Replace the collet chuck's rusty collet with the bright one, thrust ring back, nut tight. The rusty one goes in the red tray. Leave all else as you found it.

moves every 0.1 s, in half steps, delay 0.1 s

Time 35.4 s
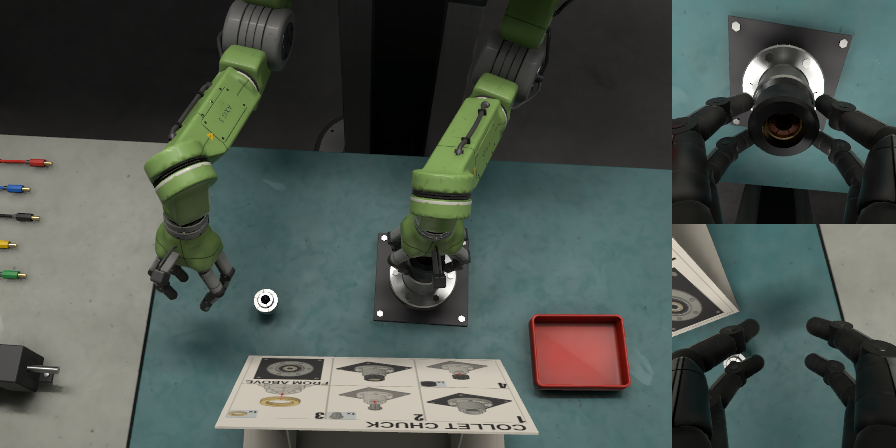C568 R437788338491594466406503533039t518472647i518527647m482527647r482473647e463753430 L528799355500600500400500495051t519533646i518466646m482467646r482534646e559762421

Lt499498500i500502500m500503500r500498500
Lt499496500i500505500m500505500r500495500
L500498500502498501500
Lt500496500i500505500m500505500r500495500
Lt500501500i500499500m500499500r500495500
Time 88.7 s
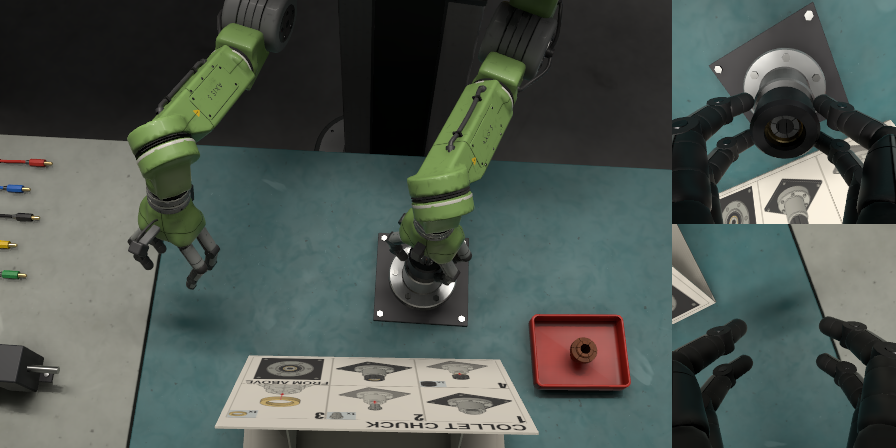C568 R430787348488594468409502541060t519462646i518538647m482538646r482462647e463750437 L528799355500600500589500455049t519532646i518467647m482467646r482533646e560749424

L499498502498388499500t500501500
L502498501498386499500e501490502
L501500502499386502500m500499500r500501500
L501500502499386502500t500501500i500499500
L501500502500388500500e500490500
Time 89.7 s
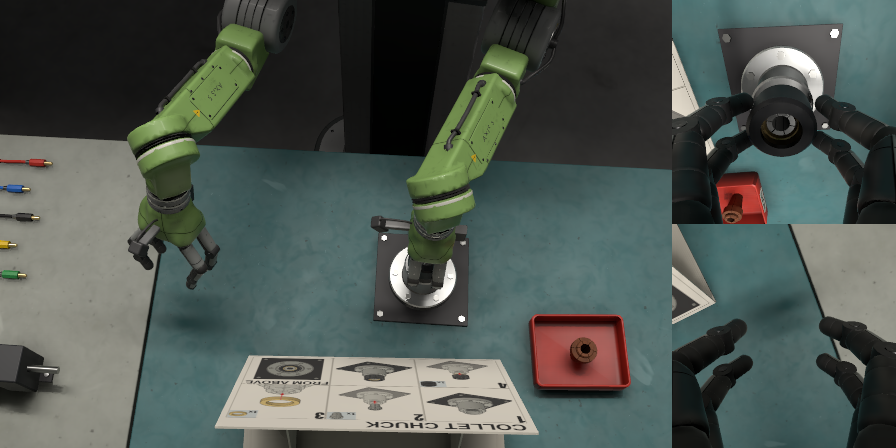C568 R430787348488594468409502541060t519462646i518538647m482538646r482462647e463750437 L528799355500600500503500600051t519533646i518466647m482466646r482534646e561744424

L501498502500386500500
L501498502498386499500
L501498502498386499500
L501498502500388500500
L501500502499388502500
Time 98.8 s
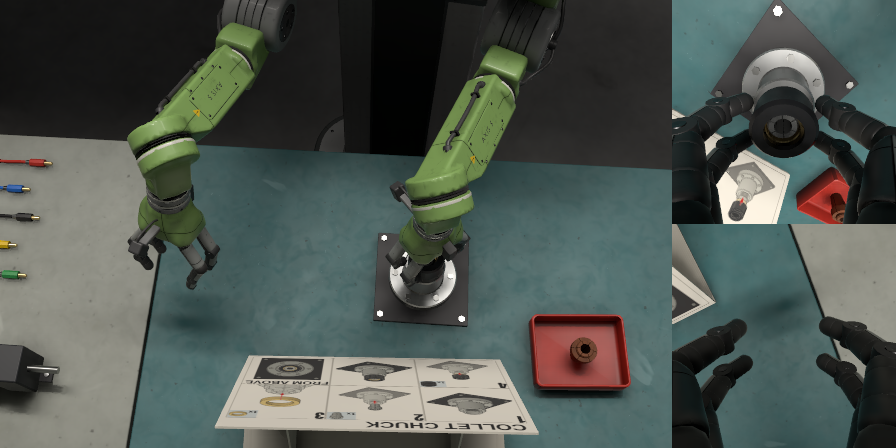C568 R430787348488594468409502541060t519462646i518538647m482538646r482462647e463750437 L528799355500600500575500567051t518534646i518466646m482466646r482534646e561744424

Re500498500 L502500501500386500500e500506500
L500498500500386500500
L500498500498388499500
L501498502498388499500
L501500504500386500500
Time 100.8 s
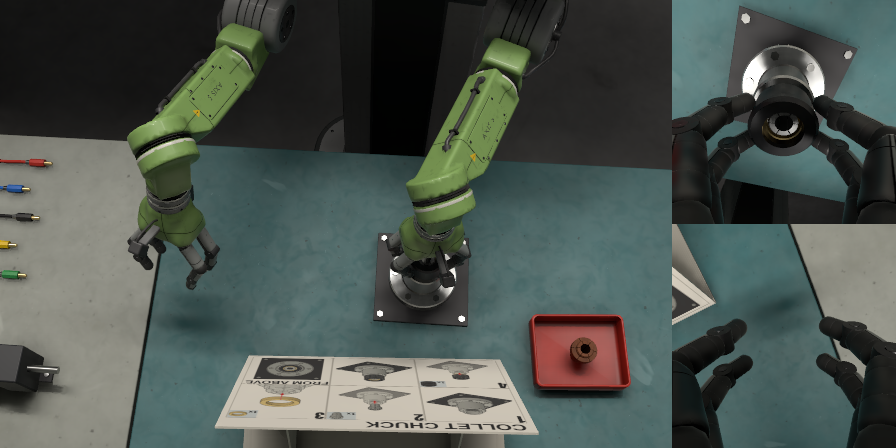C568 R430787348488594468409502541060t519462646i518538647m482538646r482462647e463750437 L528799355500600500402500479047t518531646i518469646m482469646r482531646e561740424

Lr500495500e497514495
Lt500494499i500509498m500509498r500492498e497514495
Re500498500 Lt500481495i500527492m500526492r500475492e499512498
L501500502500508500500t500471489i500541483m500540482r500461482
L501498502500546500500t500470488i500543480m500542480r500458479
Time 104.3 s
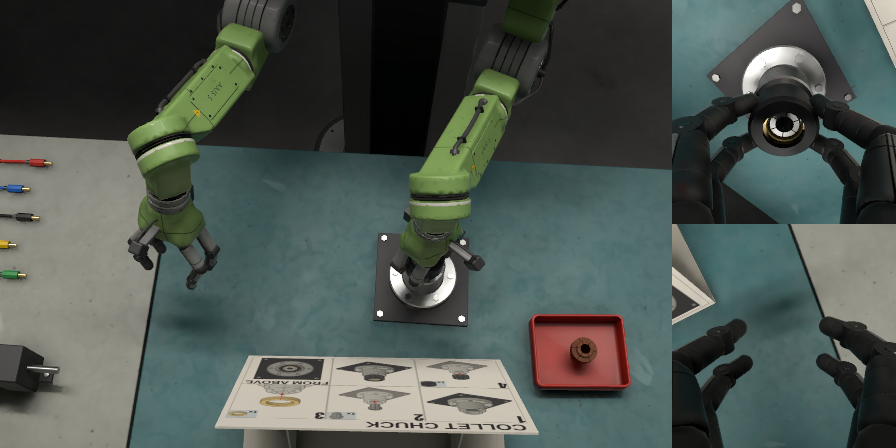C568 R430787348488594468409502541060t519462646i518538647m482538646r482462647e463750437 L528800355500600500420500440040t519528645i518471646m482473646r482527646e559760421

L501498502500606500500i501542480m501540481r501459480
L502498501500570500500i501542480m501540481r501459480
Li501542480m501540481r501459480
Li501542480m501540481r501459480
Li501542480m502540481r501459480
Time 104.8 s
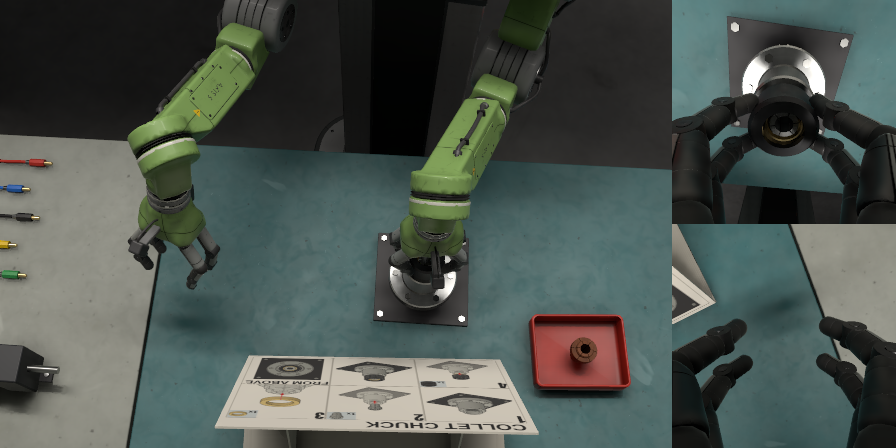C568 R430786348488594468409503541060t519462646i518538647m482538646r482462647e463750437 L528800355500600500400500496040t519528645i518471646m482473646r482527646e559762421

Lt499478493i501533487m501531488r501468487
Lt500492498i500512497m500511497r500488497
Lt500501500i500499500m500500501r500500501
Lt500501500i500499500m500499500r500501500
Lt500501500i500499500m500499500r500501500
Lt500502500i500499500m500499500r500502500
L501500502500492500500t500502500i500498500m500498500r500502500
L501500502500454500500t500502500i500498500
L501500502500414500500t500501500m500499499r500501499
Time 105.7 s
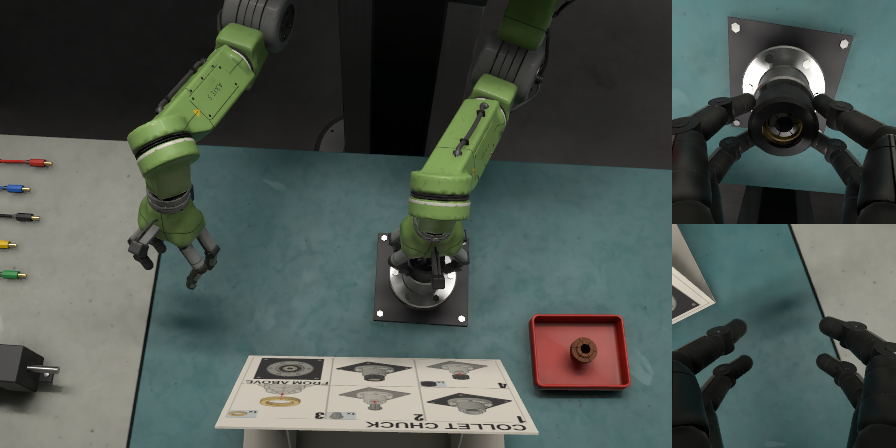C568 R430787348488594468409502541060t519462646i518538647m482538646r482462647e463750437 L528799355500600500400500494047t519531646i518468646m482469647r482530647e559762420

L499498502500392500500m500498500r500502500
L501498502500388500500r500502500
L501498502500386500500t499501500r500502500e501488502
L501500502500386500500
L499500502500386500500m500499500r500501500
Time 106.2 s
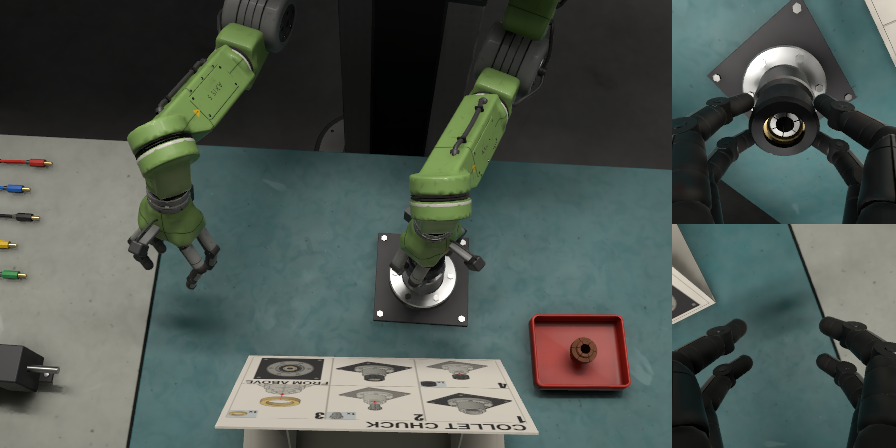C568 R430786348488594468409503541060t519462646i518538647m482538646r482462647e463750437 L528799355500600501442500419049t519532646i518467646m482467646r482533646e559758421

L499498502500388500500
L501498502498388499500
L501498502499388498500
L501500502500388500500
L502498501500388500500t500501500
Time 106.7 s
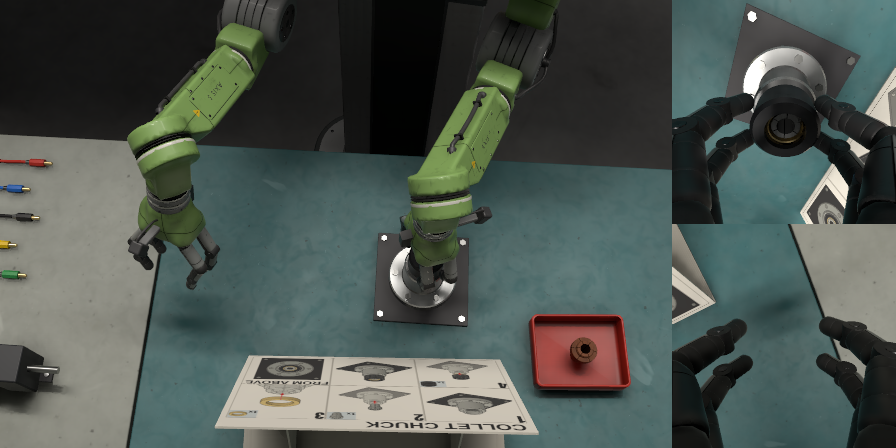C568 R430787348488594468409502541060t519462646i518538647m482538646r482462647e463750437 L528799355500600500538500407050t519533646i518467646m482466646r482533646e560754423

L502500501500388500500t500501500
L499498502500386500500t500501500e500488500
L501500502500386500500t500500501
L501498502500388500500
L501500502500386500500
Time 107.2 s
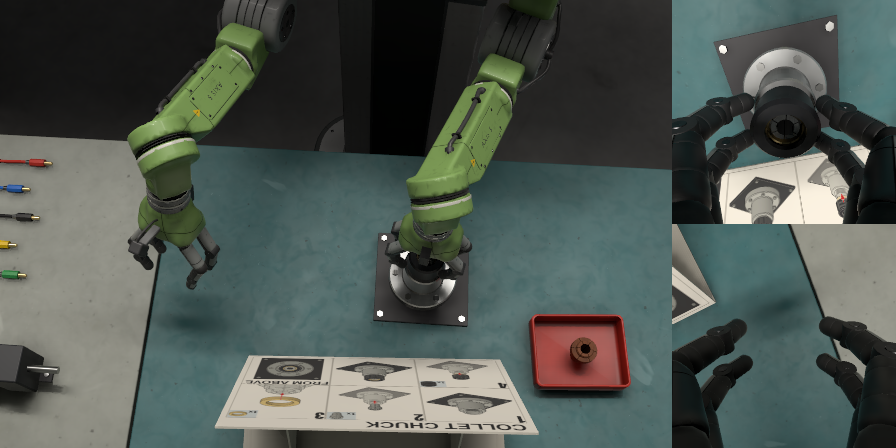C568 R430787348488594468409502541060t519462646i518538647m482538646r482462647e463750437 L528799355500600500598500482051t519534646i518467646m482466646r482533646e560750423

L501498502498386499500
L499498502498388499500
L501498502500388500500e500492500
L501500502500388500500
Re501500498 L502500501500386500500e501504498
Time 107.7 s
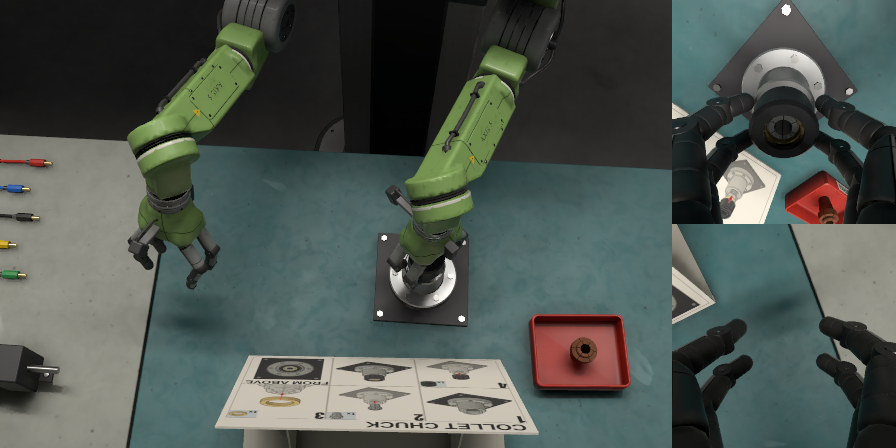C568 R430787348488594468409503541060t519462646i518538647m482538646r482462647e463750437 L528799355500600500560499580051t519534647i518467646m482466646r482533646e561745424

L500498500500386500500
L500498500498388499500
L501498502498388499500
L501500504500388500500
L501498502500386500500
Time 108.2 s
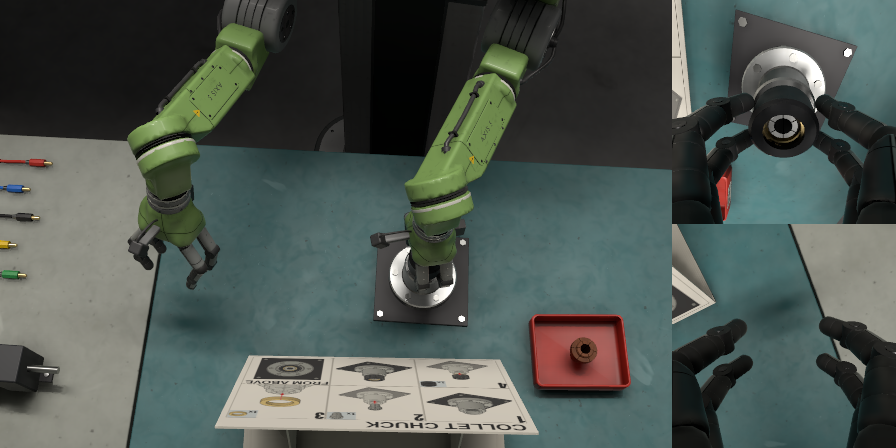C568 R430787348488594468409502541060t519462646i518538647m482538646r482462647e463750437 L528799355500600500474500596051t519534647i518467646m482466646r482533646e561742424

L502498501498386499500
L501500502498386499500
L501500502500388500500
L499498502500388500500
L499498502500394500500
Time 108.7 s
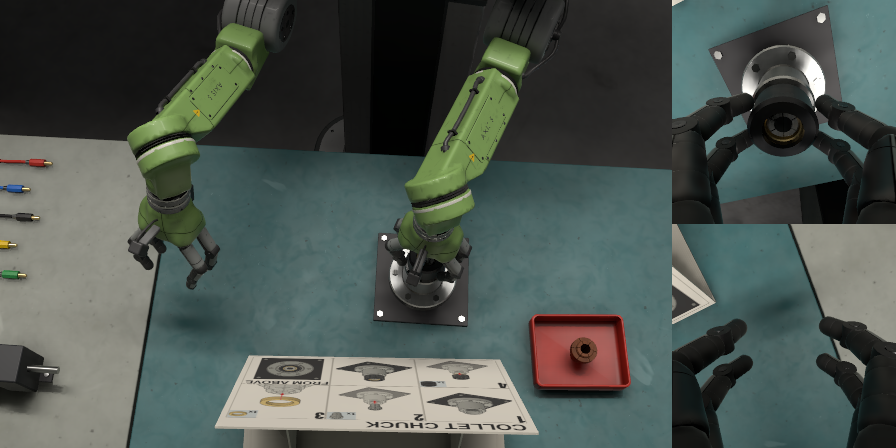C568 R430787348488594468409502541060t519462646i518538647m482538646r482462647e463750437 L528800355500600500404500529051t519534647i518467646m482466646r482533646e561739424

L501498502498432499500
L502498501498472499500
hold
hold
Re500498500 L501500502t500497500i500502501m500503500r500498500e501510498
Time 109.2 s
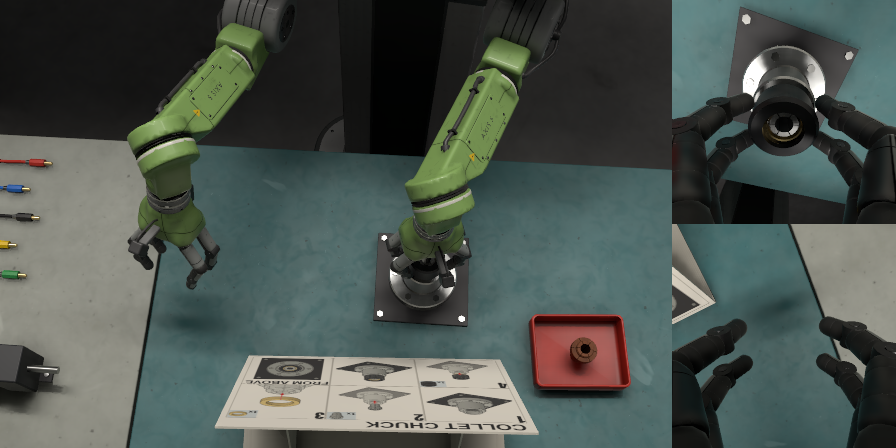C568 R430786348488594468409502541060t519462646i518538647m482538646r482462647e463750437 L528799355500600500402500479051t519534647i518467646m482466646r482533646e561739424

Lt500495500i500504501m500505500r500495500e501512498
L501500502t500495500
Lt500495500i500505500m500505500r500495500
Lt500499500i500501500m500501500r500499500
Lt500488497i500518495m500517496r500484496
Lt500476492i500534487m500533488r500468488
L501500502501508502500t500468486i500544478m500543479r500458479
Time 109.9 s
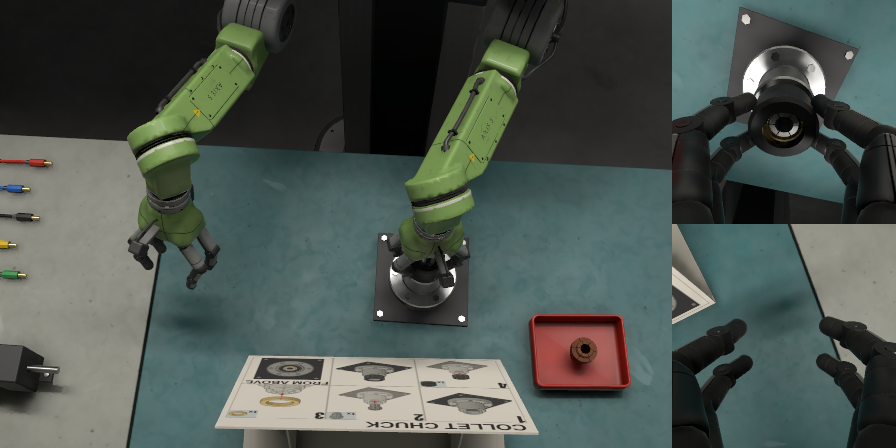C568 R430787348488594468409502541060t519462646i518538647m482538646r482462647e463750437 L528800355500600500402500479044t519529647i518470647m482471647r482529646e561741424

L501498502501544502500i500543479m500541480r500459480
L499498502500586500500i500542480
L499498502498608499500
L499498502500612500500r500460481
L499498502499610502500
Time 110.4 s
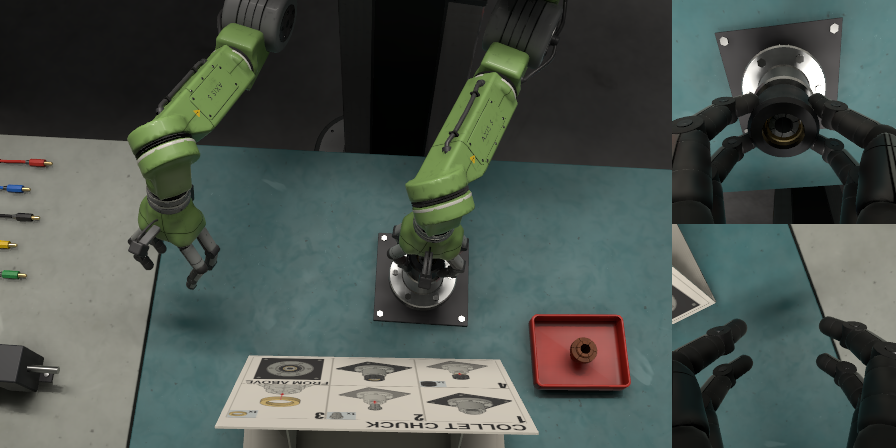C568 R430786348488594468409502541060t519462646i518538647m482538646r482462647e463750437 L528800355500600500404500529039t520527646i518472646m482473646r482527646e561743424

L499498502499612502500
L499498502499612502500
L499498502500612500500
L499498504500612500500
L499498504500612500500
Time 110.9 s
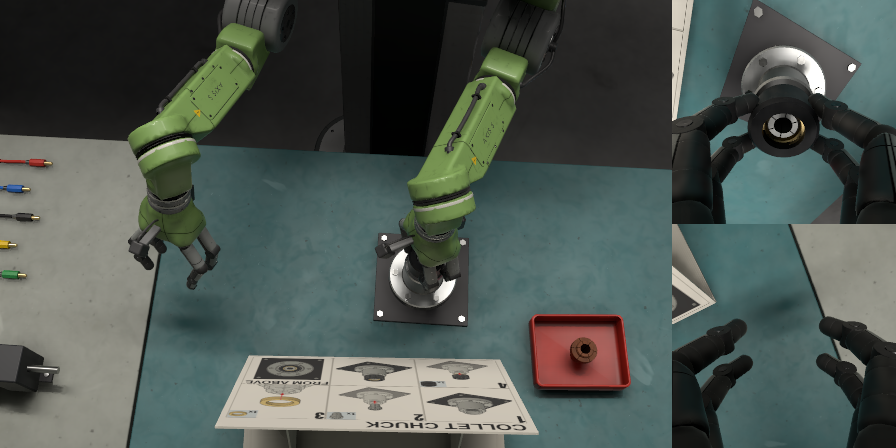C568 R430786348488594468409502541060t519462646i518538647m482538646r482462647e463750437 L528800355500600500471500596039t520527646i518472646m482473646r482527646e561747424

L499498504502612501500
L499498504502612501500
L499498504499612502500
L499498504499612502500
L498498506500612500500
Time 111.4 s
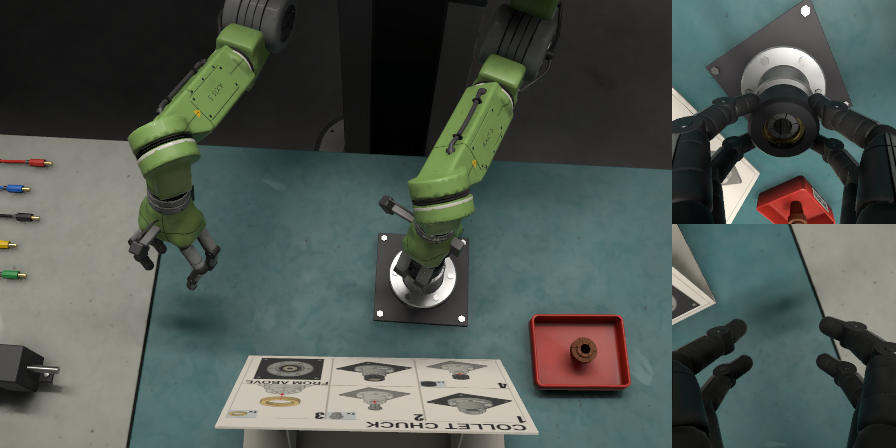C568 R430787348488594468409502541060t519462646i518538647m482538646r482462647e463750437 L528800354500600500565500576039t520527646i518472646m482473646r482527646e560751424

L498498506500612500500
L498498506500612500500
L498498506500610500500
L498498506500612500500
L500498506500612500500
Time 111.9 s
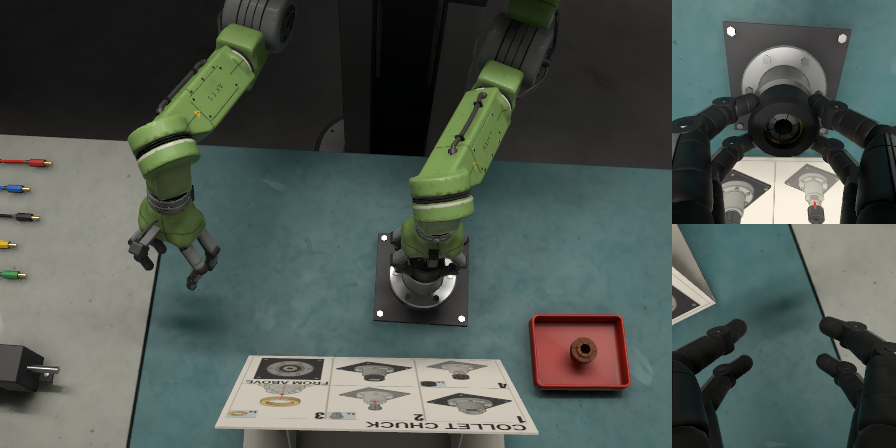C568 R430787348488594468409502541060t519462646i518538647m482538646r482462647e463750437 L528800354500600500599500487039t520527646i518472646m482473646r482527646e560755423

L500498506500612500500
L500498506501612498500
L500498506501612498500
L501498504500612500500
L501498504500612500500e499504498
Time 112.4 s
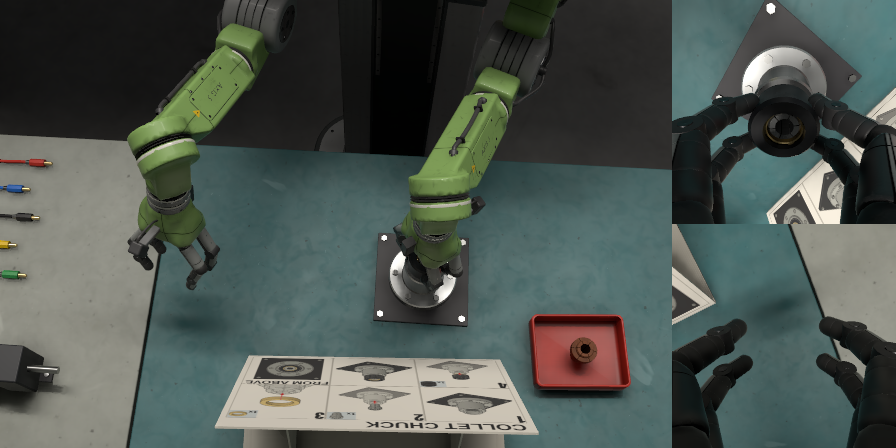C568 R430787348488594468409502541060t519462646i518538647m482538646r482462647e463750437 L528800354500600500543500410039t520527646i518472646m482473646r482527646e560758422

L501498504500612500500
L501498504500612500500i501542480m501540480r501460480e501498498
L501498504500610500500t498471488i501542481m501540481r501460481
L501498504500594500500i501542480m501540480r501460480
L501498504500576500500i501542480m501540480r501460480
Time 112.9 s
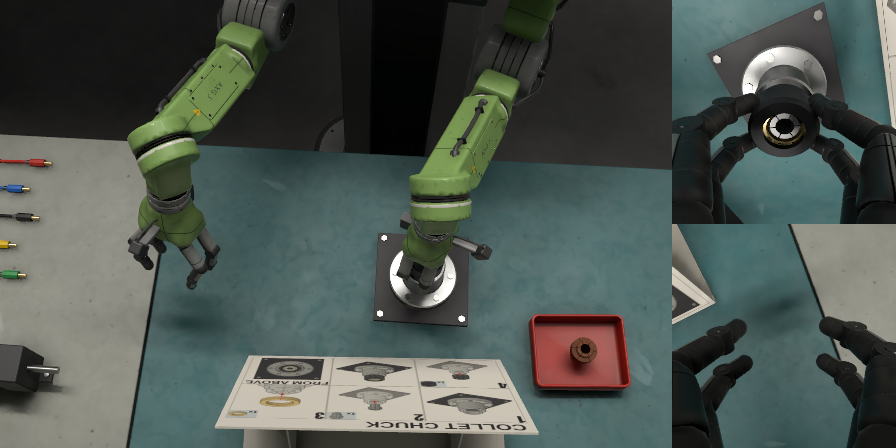C568 R430786348488594468409502541060t519462646i518538647m482538646r482462647e463749437 L528800355500600500448500415039t520527646i518472646m482473646r482527646e559760421

L501498502500560500500i502542480m502540480r502460480
L501498502500546500500i502542481m502540481r502460481
L501498502500534500500i502542481m502540481r502460481
L501498502500526500500i502542481m502540481r502460481
L501498502500518500500i502542480m502539481r502460480
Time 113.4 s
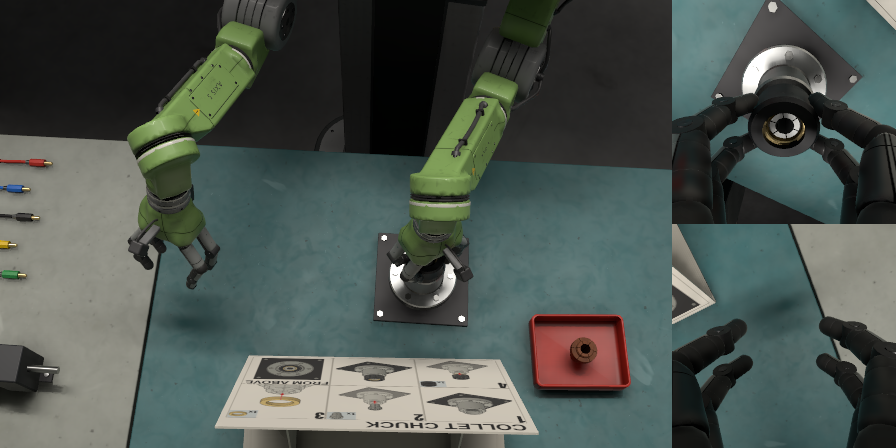C568 R430786348488594468409503541060t519462646i518538647m482538646r482462647e463749437 L528800355500600500414500450039t521526646i518472646m482474646r482527646e559762421

Li502542480m502539481r502460480
Li502542480m502539481r502459480
Li502542480m502539481r502459480
Lt498478492i502533487m502530487r502468487
Lt499492498i501512497m501511497r501488497
Lt500501500i500500501m500499500r500500501
Lt499501500i500499500r500501500
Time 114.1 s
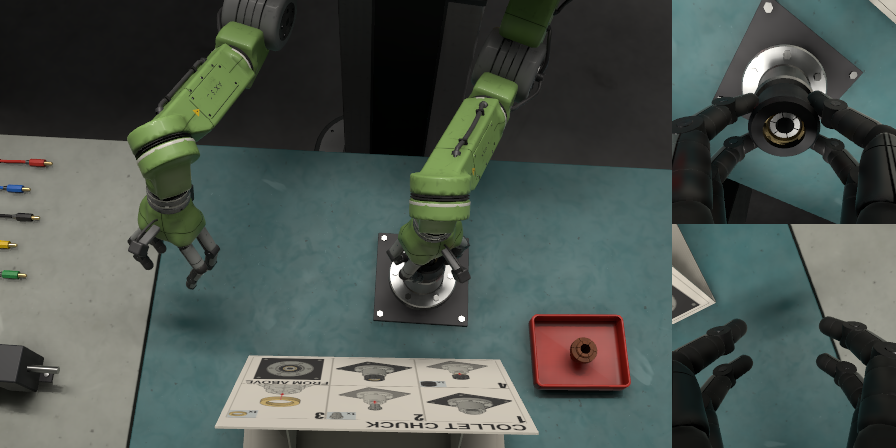C568 R430787348488594468409503541060t519462646i518538647m482538646r482462647e463749437 L528800355500600500412500452039t522526646i518471646m482474646r482527646e559762421

Lt499502500i500499500m500498500r500501500
Lt499502500i500499500m500499500r500501500
L502496501t499505500i500495500m500494500r500505500
L502478501t498512500i500488500m500487500r500512500
L501460502498500501500t497517500i500485500m500480500r500516500
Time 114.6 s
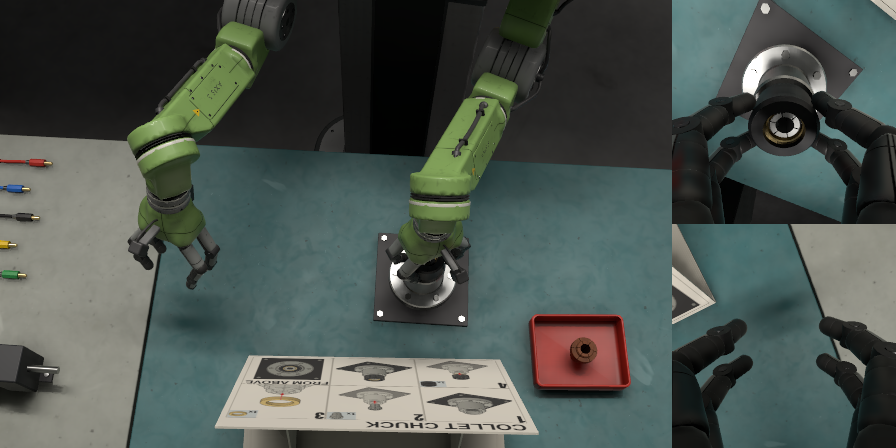C568 R430787348488594468409502541060t519462646i518538647m482538646r482462647e463749437 L528800355500600501411500455047t521531646i518468647m482470646r482531646e559761421

L502454501491494503500t498512500i500490500m500487500r500512500
L506460500485490508500t499505500m500494500r500506500
L512468493480484511500
L519474485478478512500
L526480476478474512500
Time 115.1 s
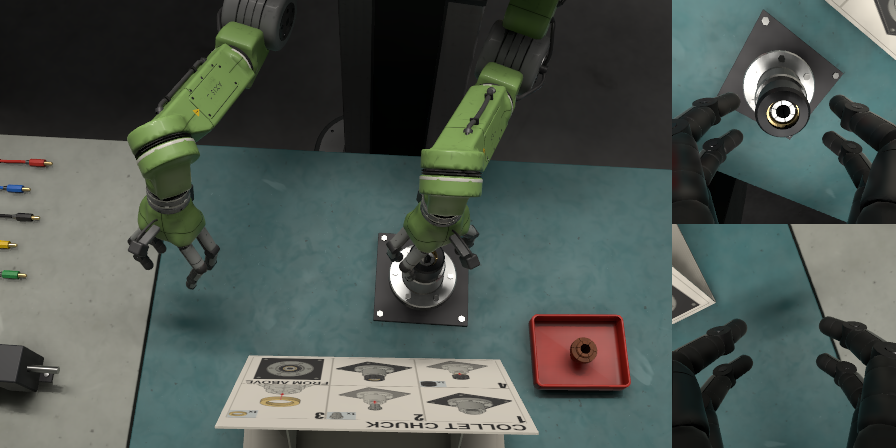C568 R430786348488594468409503541060t519462646i518538647m482538646r482462647e463749437 L529790353495599489415489448075t519545646i518455647m482454646r482545647e561761425

L530482469480472511500
L536488465485468508500
L539490460489468507500
L543494454494466507500
L546496451496466507500
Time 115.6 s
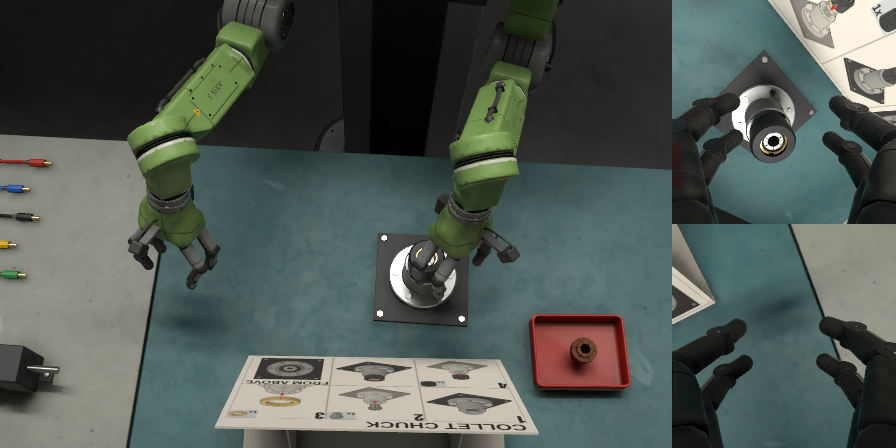C568 R430787348488594468409503541060t519462646i518538647m482538646r482462647e463749437 L537786345491596474431475432075t519545646i518455647m482454646r482545647e563764425

L547498449496464505500
L549500448496464505500
L550500446496466505500
L550502446494468505500
L540500456494474505500
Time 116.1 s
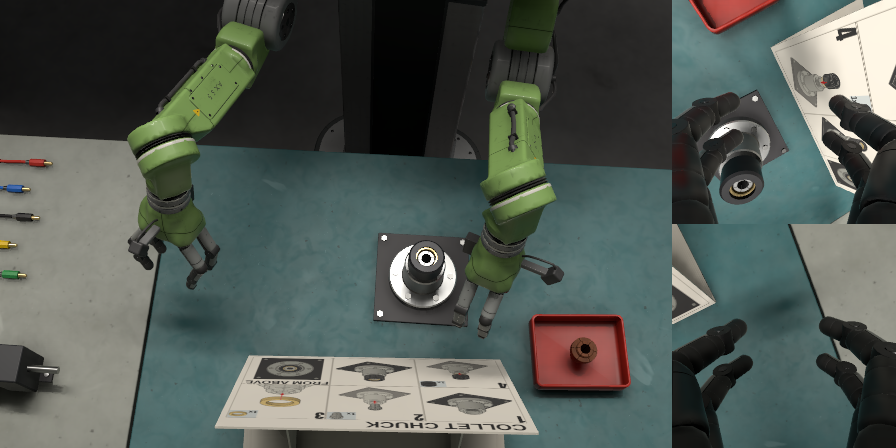C568 R430786348488594468409503541060t519462646i518538647m482538646r482462647e463749437 L550786329495595469460470414075t519545646i518455647m482454646r482545647e563763415

L530500469494482505500
L517498484497490503500
hold
hold
hold
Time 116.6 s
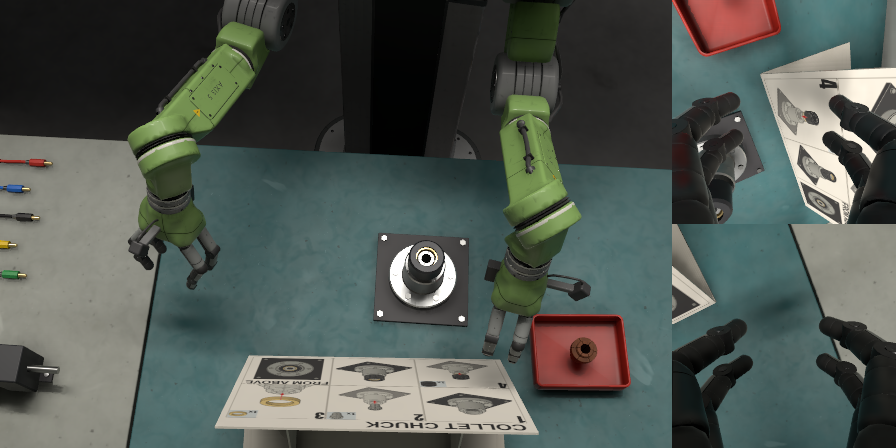C568 R430786348488594468409502541060t519462646i518538647m482538646r482462647e463749437 L556787323496594467471467410075t519545646i518455647m482454646r482545647e564763413

hold
hold
hold
hold
hold
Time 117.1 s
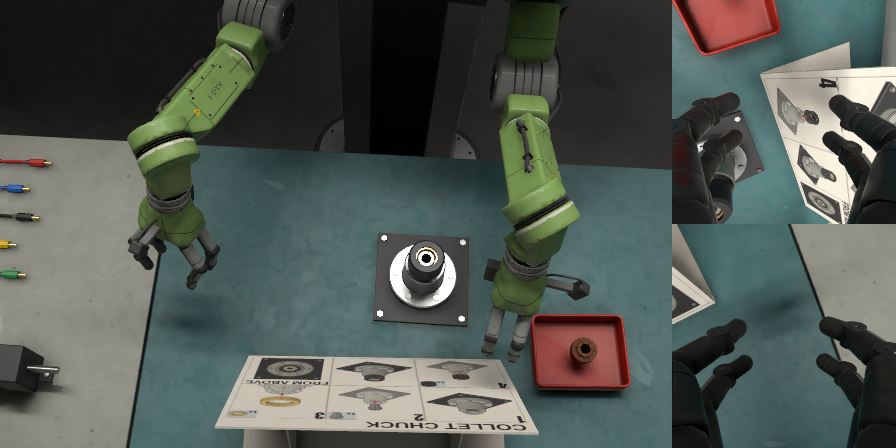C568 R430787348488594468409502541060t519462646i518538647m482538646r482462647e463749437 L555787323496594466471467410075t519545646i518455647m482454646r482545647e564763413

hold
hold
hold
hold
hold
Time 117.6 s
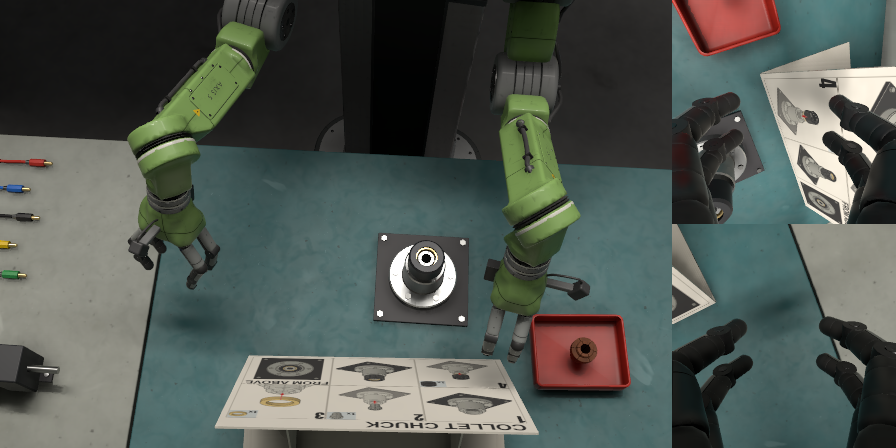C568 R430786348488594468409502541060t519462646i518538647m482538646r482462647e463749437 L555786323496594466471467410075t519545646i518455647m482454646r482545647e564763413

done
